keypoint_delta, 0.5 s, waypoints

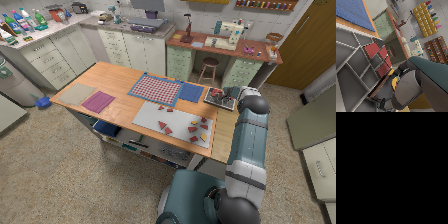R 488 726 702, 33 94 11, 2 -12 99, 40, tips 14 7 125, 15 80 126, 6 43 69. Base. Head 19 53. Camera 772, 0 80 60, 100 0 0

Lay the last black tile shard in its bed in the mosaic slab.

R500500500500501496500500505t500499500i500501500m500500500 B500500500
